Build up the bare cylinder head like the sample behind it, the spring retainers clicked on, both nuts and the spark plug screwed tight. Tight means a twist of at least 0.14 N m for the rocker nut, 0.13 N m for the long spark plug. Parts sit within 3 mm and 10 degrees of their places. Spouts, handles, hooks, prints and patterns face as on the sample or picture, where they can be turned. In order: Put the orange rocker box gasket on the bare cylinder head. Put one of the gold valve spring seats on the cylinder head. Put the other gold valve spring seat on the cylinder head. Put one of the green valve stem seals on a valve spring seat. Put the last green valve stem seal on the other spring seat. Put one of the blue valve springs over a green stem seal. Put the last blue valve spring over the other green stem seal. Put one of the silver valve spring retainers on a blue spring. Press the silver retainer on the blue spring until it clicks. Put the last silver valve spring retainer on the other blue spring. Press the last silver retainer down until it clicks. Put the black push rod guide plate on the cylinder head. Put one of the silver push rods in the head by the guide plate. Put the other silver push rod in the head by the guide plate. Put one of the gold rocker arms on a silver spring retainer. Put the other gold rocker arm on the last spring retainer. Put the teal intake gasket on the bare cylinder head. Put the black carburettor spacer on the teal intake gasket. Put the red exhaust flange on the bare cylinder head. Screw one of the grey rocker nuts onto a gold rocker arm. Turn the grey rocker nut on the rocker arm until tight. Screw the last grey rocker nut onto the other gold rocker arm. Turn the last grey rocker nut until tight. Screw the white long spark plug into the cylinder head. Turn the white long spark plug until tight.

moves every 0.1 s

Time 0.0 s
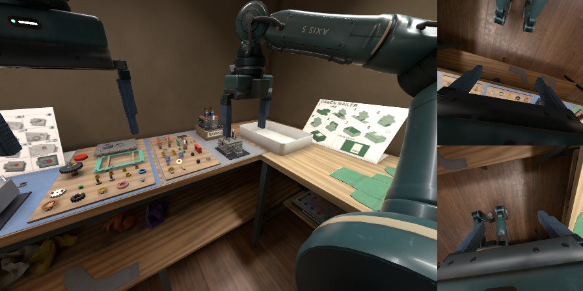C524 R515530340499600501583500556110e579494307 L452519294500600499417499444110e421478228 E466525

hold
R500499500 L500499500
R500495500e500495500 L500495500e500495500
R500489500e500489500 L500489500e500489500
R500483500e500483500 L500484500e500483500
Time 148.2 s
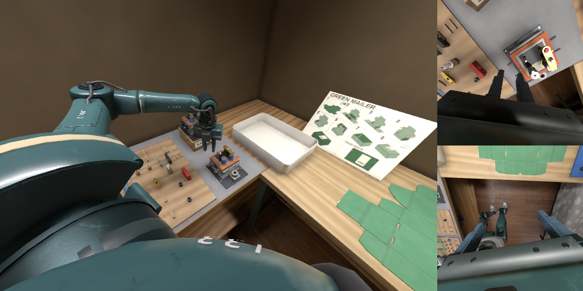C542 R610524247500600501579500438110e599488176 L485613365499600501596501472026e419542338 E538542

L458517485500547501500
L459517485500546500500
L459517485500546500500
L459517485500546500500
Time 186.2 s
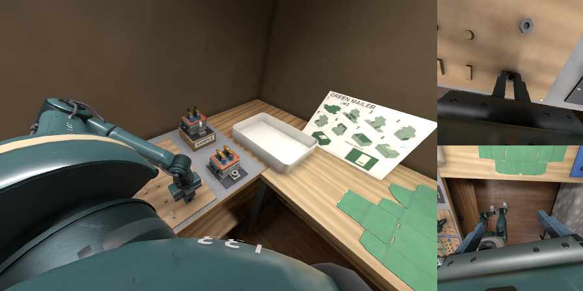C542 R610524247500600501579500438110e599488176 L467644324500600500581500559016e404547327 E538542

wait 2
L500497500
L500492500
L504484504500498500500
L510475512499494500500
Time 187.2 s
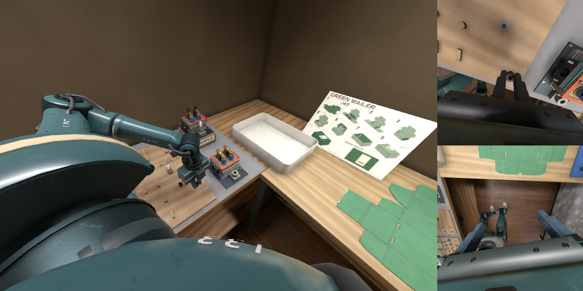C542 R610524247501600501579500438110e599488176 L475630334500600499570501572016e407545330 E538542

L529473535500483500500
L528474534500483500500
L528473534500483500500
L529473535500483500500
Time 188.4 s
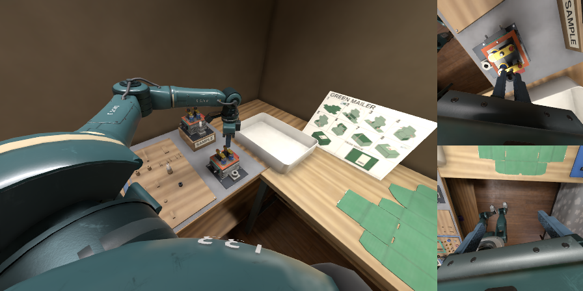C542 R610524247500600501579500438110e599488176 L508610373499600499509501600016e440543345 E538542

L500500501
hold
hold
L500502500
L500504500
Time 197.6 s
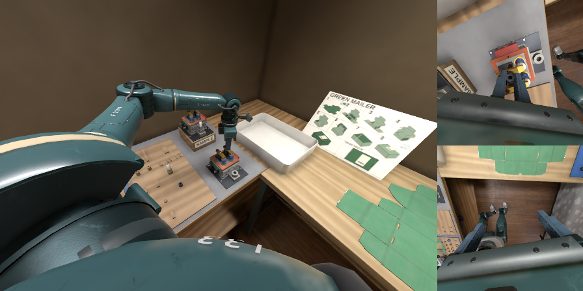C542 R610524247501600501579500438110e599488176 L508615374499600500504500400016e441544345 E538542

L500500500500561500500
L500500500500561500500
L500500500500561500500e500498500
L500500500500562500500
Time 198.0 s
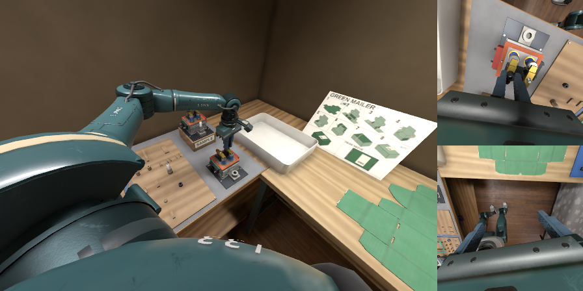C542 R610524247500600501579500438110e599488176 L508615374499600500427499432016e441544345 E538542

L500500499500561500500
L500500499500561500500
L500500499500561500500
L500500499499562500500
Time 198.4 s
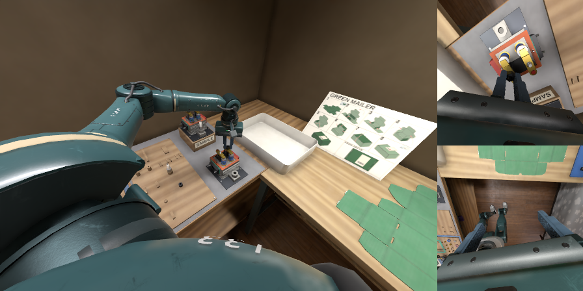C542 R610525247500600501579500438110e599488176 L508616374500600500401500513016e441545345 E538542

L500500499499561500500e500498500
L500500499500556500500
L500500499500536500500
L500500499500515500500
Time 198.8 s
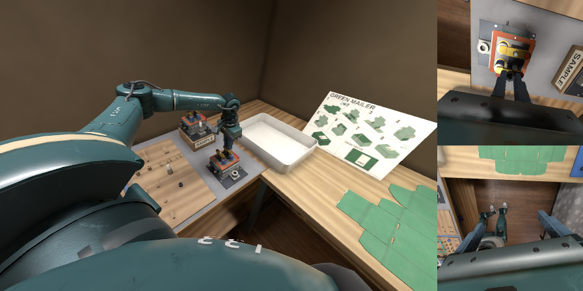C542 R610524247500600501579500438110e599488176 L508615374500600500444500583016e441544345 E538542

hold
hold
L500500499500500500510
L500500499500500500509
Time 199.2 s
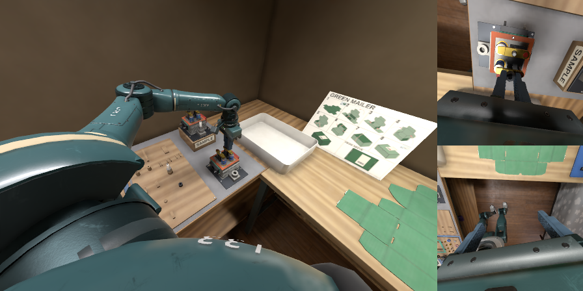C542 R610524247500600501579500438110e599488176 L508616374500600500447500585021e441544345 E538542

hold
hold
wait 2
L500500501500496500500
L500500501500475500500
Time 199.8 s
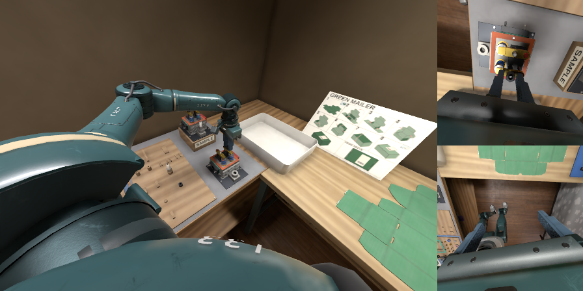C542 R610524247500600501579500438110e599488176 L508616374500600500445500584025e441544345 E538542

L500500500500453500500
L500500500500442500500e500499500
L499500500500439500500
L500500500500439500500
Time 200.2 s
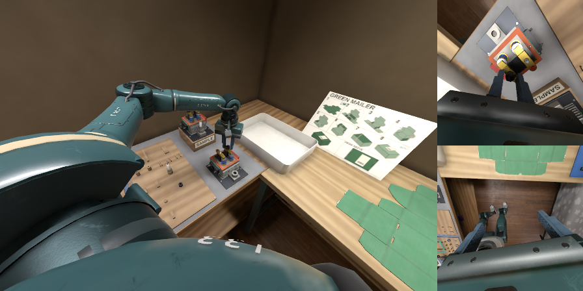C542 R610524247500600501579500438110e599488176 L508616374500600500403500524025e441544345 E538542

L500500500500439500500
L500500500500439500500e500499500
L500500500500439500500
L500500500500439499500
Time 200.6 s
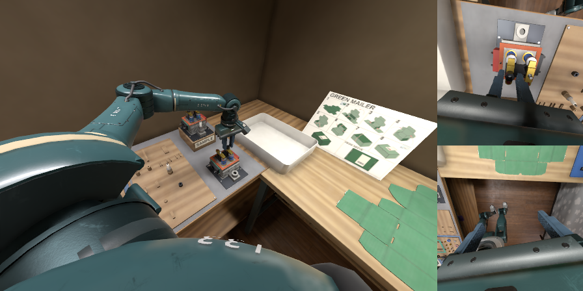C542 R610524247500600501579500438110e599488176 L508616374499600500413499450025e441544345 E538542

L500500500500438500500
L500500500500439500500e500499500
L501500500500439500500
L500500500500439500500
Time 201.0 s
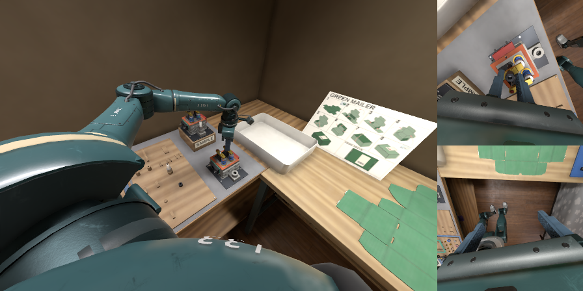C542 R610524247500600501579500438110e599488176 L508616374499600500483500401025e441544345 E538542

L499500500500439500500
L500500500500438500500
L500500500500439500500e502498501
L500500500500439500500
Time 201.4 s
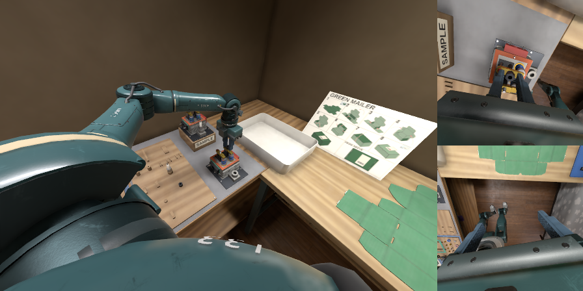C542 R610524247500600501579500438110e599488176 L508616374499600499573500431025e441544345 E538542

L500499500500439500500
L500500500500439500500
L500500500500439500500
L500500500500439500500
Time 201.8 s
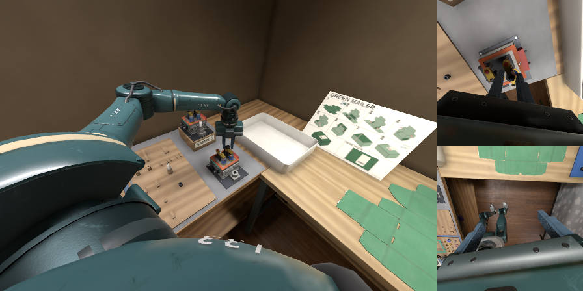C542 R610524247500600501579500438110e599488176 L508615374500600500599500512025e441545345 E538542

L500500500500439500500e500498500
L500500500500439500500
L500500500500442500484
L500500500499463500500
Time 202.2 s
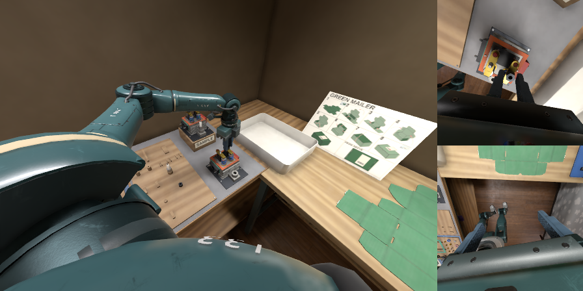C542 R610524247501600501579500438110e599488176 L508616374500600500564500577025e440545345 E538542

L500500500500485500500
hold
hold
hold
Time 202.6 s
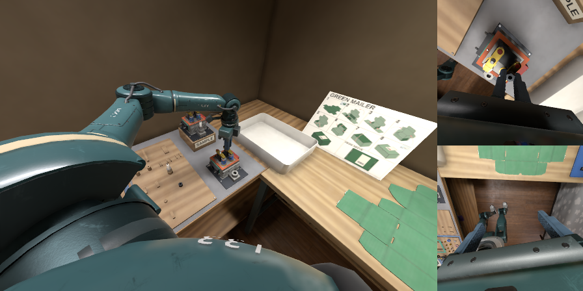C542 R610524247500600501579500438110e599488176 L508616374500600500545500590016e440545345 E538542

L500500500500505500500
L500500500500525500500
L500500500500546500500
L499500500500558500500
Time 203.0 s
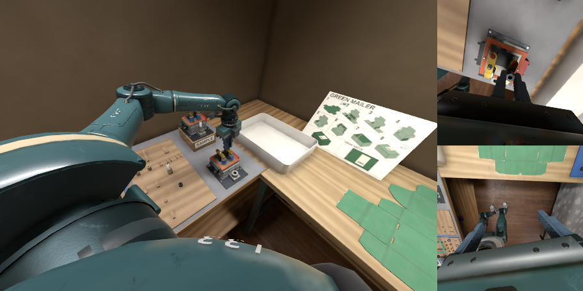C542 R610524247500600501579500438110e599488176 L508616374500600500578500562016e440545345 E538542

L499500500500561500500e502498501
L499500500500562501500
L500500500500562500500
L500500500500561500500
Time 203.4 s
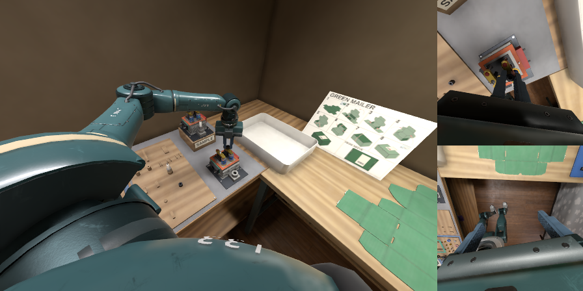C542 R610524247500600501579500438110e599488176 L508616374500600499599500490016e441545345 E538542

L500500500500561500500
L500500500500561500500e500498500
L500500500500561500500
L500500500500561500500
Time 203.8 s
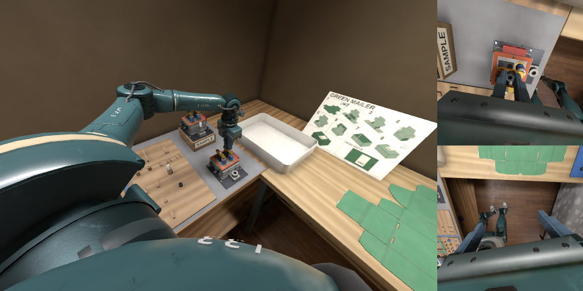C542 R610524247501600501579500438110e599488176 L508616374499600499547500412016e441544345 E538542

L500500500500562500500
L500500500500561500500
L500500500500561500500e499496500
L500500500500561500500
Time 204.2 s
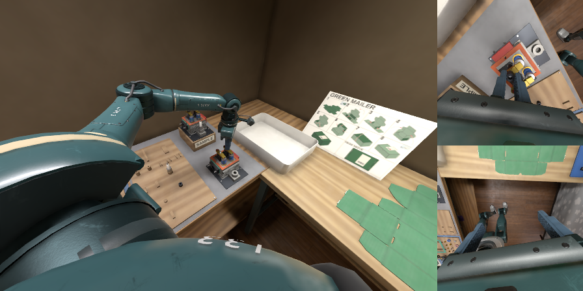C542 R610524247500600501579500438110e599488176 L508615374499600500473500404016e441544345 E538542

L500500500500561500500
L500500500500561499500
L500500500500562499500
L500500500500562500500
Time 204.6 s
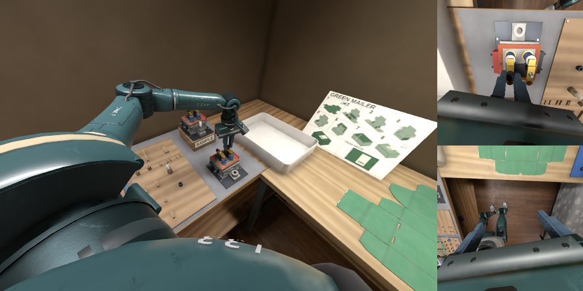C542 R610524247500600501579500438110e599488176 L508615374500600500409500459016e441544345 E538542

L500500500500561500500
L500500499500561500500e500497500
L500500499500561500500
L500500499500562500500
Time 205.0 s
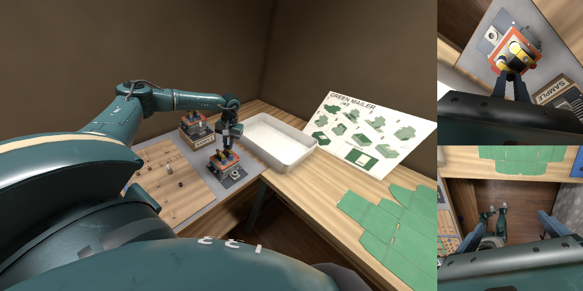C542 R610524247501600501579500438110e599488176 L508615374500600500416500554016e441543345 E538542

L500500499500558500500
L500500500500536500500
L500500500500515500500
hold
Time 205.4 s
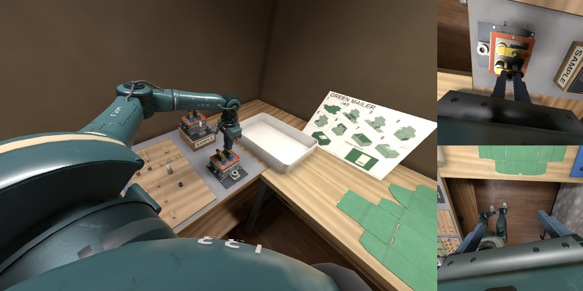C542 R610524247500600501579500438110e599488176 L508615374500600499447500585016e441544345 E538542

hold
L500500499500499500510
L500500499500499500509
hold
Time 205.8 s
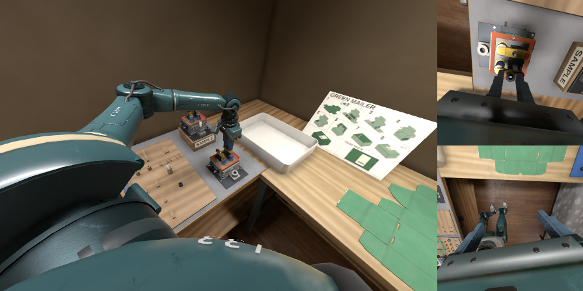C542 R610524247500600501579500438110e599488176 L508615374500600499446500584025e441544345 E538542

hold
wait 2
L500500501500496500500
L500500501500476500500
L500500500500454500500
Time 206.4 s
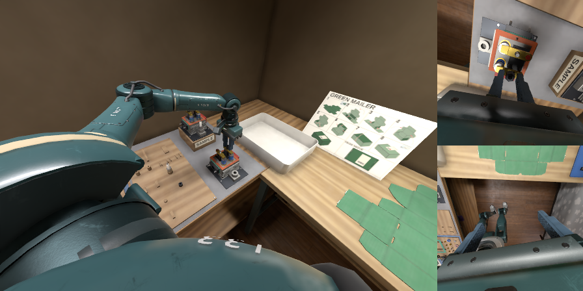C542 R610524247500600501579500438110e599488176 L508615374500600499429500570025e441544345 E538542

L500500499500442500500e500499500
L500500500500439500500
L500500500500439500500
L500501500500439500500
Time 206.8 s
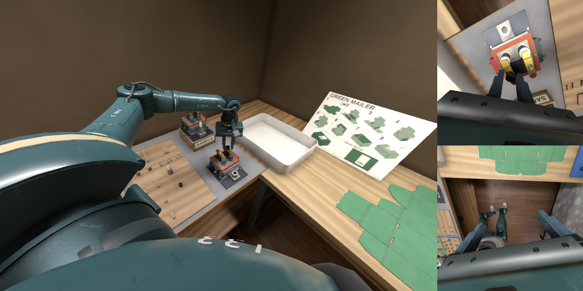C542 R610525247501600501579500438110e599488176 L508616374500600500400500502025e441545345 E538542

L500500500500440500500e499497500
L500500500500439500500
L500499500500438500500
L500500500500439500500
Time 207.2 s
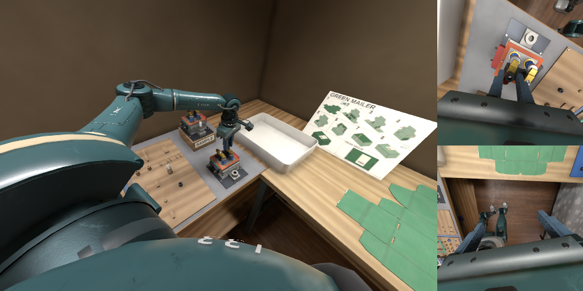C542 R610524247500600501579500438110e599488176 L508615374500600500443499418025e441544345 E538542

L499500500500439500500
L500500500500439500500
L500500500500439500500
L500500500500439500500e500498500
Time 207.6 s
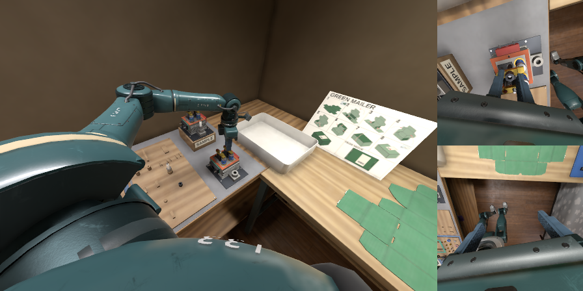C542 R610524247500600501579500438110e599488176 L508615374499600500526500403025e441545345 E538542

L500500500500439500500
L500500500500439500500
L500501500500439500500
L500500500500439500500
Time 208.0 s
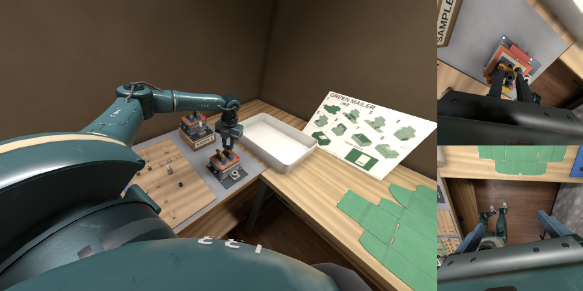C542 R610524247500600501579500438110e599488176 L508616374500600500586500448025e441545345 E538542

L500499500500439500500e502498501
L500499500500439500500
L500500500500439500500
L500501500500440500500
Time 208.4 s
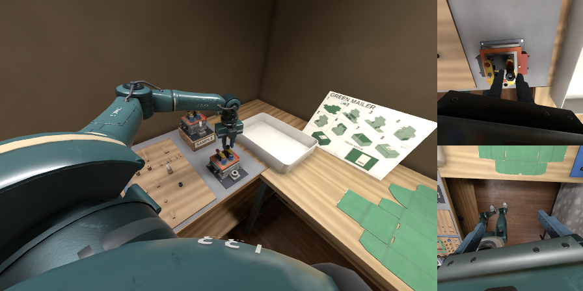C542 R610524247500600501579500438110e599488176 L508615374500600500591500542025e441544345 E538542

L500500500500439500500
L500500500500443500484
L500500500499464500500
L500500500499485500500
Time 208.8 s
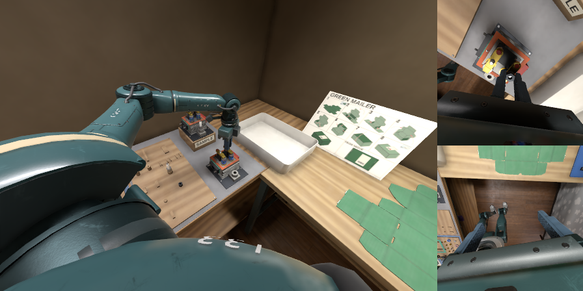C542 R610524247500600501579500438110e599488176 L508615374500600500548500588017e440545345 E538542

hold
hold
hold
L500500500500504500500
L500500500500524500500e500497500
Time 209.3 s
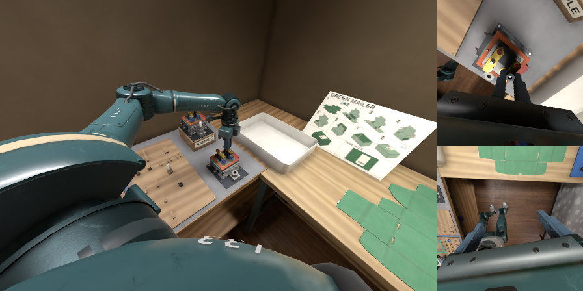C542 R610524247500600501579500438110e599488176 L508615374500600499547501588016e441545345 E538542

L500500500500547500500
L500500500500559500500
L500500500500561500500
L500500500501561500500
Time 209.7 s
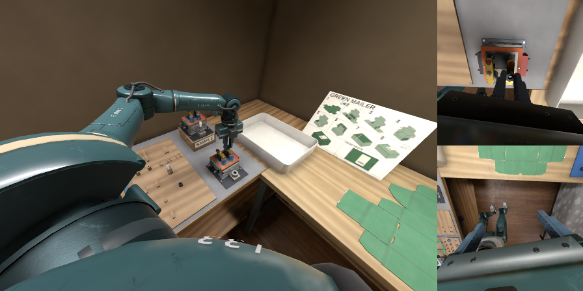C542 R610524247500600501579500438110e599488176 L508616374499600499594501533016e441545345 E538542

L500500500501561500500e499496500
L500500500500561500500
L500500500500561500500
L500500500500562500500
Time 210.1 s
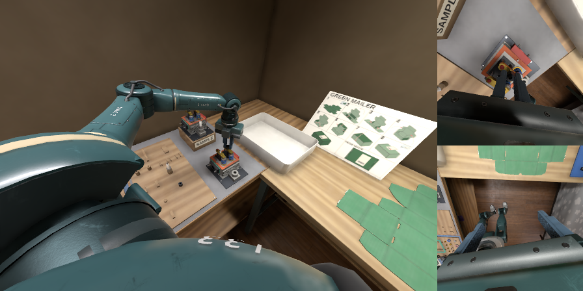C542 R610524247500600501579500438110e599488176 L508615374499600500586500449016e441544345 E538542

L500500500500561500500
L500500500500561500500
L500500500500561500500
L500500500500562500500e500497500
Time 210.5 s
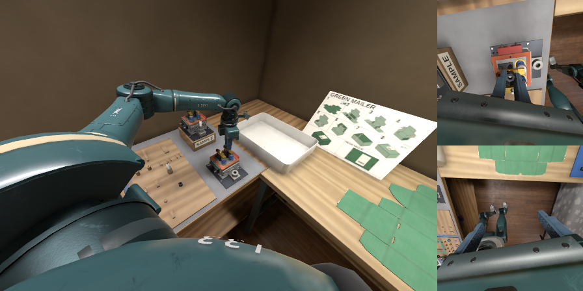C542 R610524247500600501579500438110e599488176 L508615374499600500526500404016e441544345 E538542

L500500500500561500500
L500500500500561500500
L500500500500561500500
L500500500500562500500
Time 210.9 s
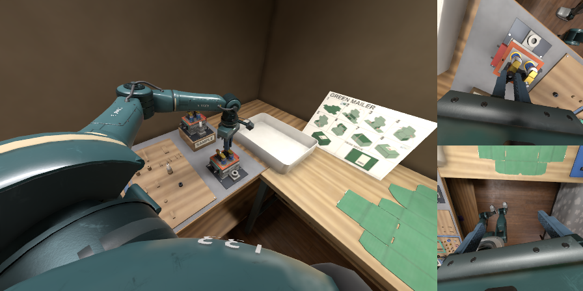C542 R610524247501600501579500438110e599488176 L508616374499600500443500418016e441544345 E538542

L500500500500561500500
L500500500500561500500e500498500
L500500500500561500500
L500500499500561500500
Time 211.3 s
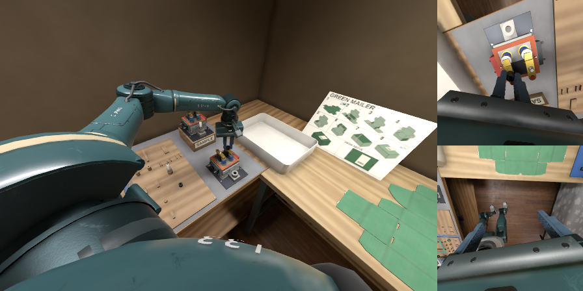C542 R610525247500600501579500438110e599488176 L508616374500600500400500502016e441544345 E538542

L500500499500561500500
L500500499500561500500
L500500499500558500500
L500500500500537500500e502497501
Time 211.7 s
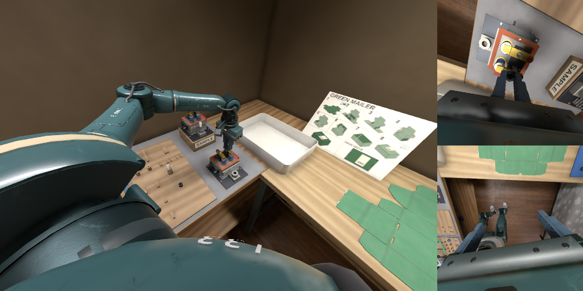C542 R610525247500600501579500438110e599488176 L508616374500600500436500577016e441545345 E538542

hold
hold
hold
L500500499500500500510
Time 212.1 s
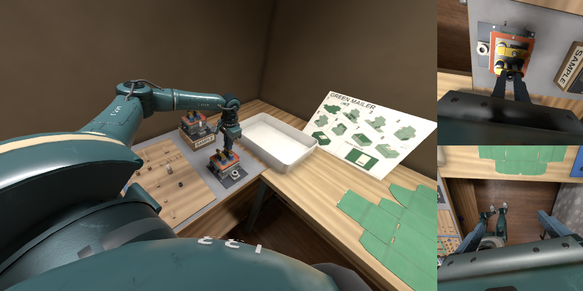C542 R610524247500600501579500438110e599488176 L508616374500600500446500584016e441543345 E538542

L500500499500500500509
hold
hold
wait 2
L500500501500496500500
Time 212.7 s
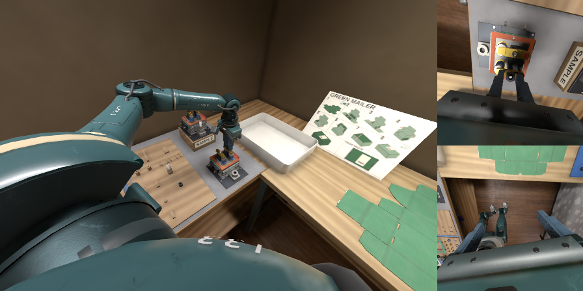C542 R610524247500600501579500438110e599488176 L508616374500600500446500584025e441543345 E538542

L500500501500477500500
L500500500500456500500
L500500499500444500500
L500500500500441500500
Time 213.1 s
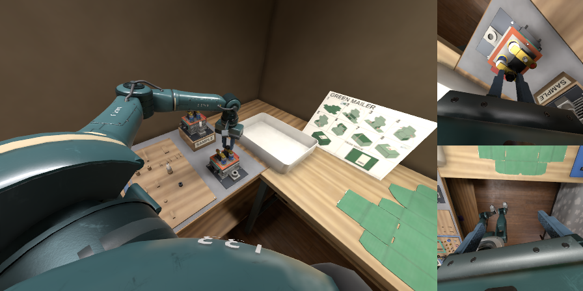C542 R610524247500600501579500438110e599488176 L508616374500600500407500537025e441544345 E538542

L500500500500441500500
L500500500500441500500e500498500
L500500500500442500500
L500500500500442500500
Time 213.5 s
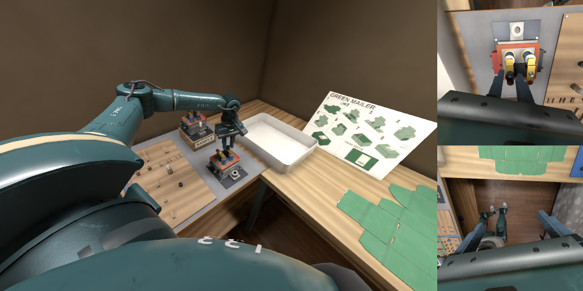C542 R610524247500600501579500438110e599488176 L508616374499600500410499456025e441544345 E538542

L500500500500442500500
L500500500500441500500
L500500500500441500500
L500500500500442500500e500498500
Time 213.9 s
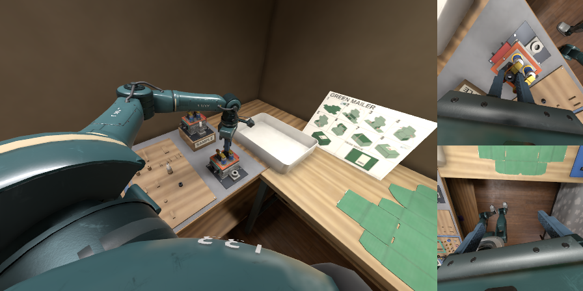C542 R610524247500600501579500438110e599488176 L508616374499600499473499404025e441545345 E538542

L500500500500442500500
L500500500500442500500
L500501500500441500500
L500500500501441500500
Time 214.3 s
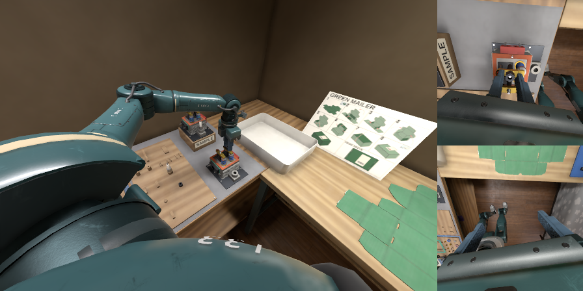C542 R610524247500600501579500438110e599488176 L508616374499600499554500416025e441545345 E538542

L500500500500442500500
L500500500500442500500e500499500
L500500500500441500500
L500499500500445500484
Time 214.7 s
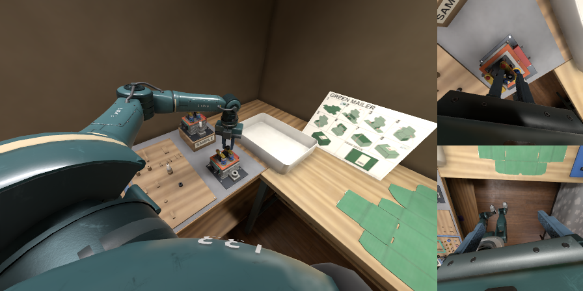C542 R610524247500600501579500438110e599488176 L508616374500600500599500483025e441545345 E538542

L500500500500465500500
L500500500500486500500
hold
hold
hold
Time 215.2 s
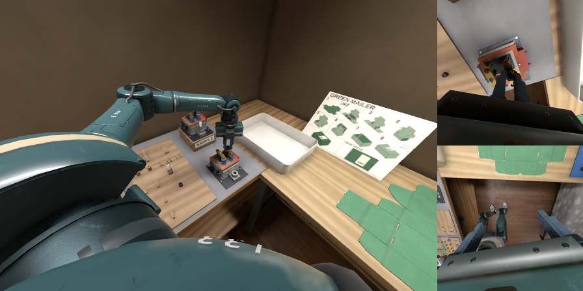C542 R610524247500600501579500438110e599488176 L508616374500600499600500505016e441545345 E538542

L500500500500504500500
L500500500500523500500
L500500500500544500500
L500500500500555500500e502496501
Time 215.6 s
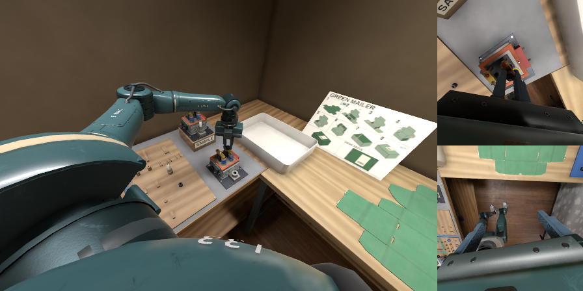C542 R610524247500600501579500438110e599488176 L508616374500600499597500474016e441545345 E538542

L500500500500558500500
L500500500500558500500
L500500500500558500500
L500500500500558500500
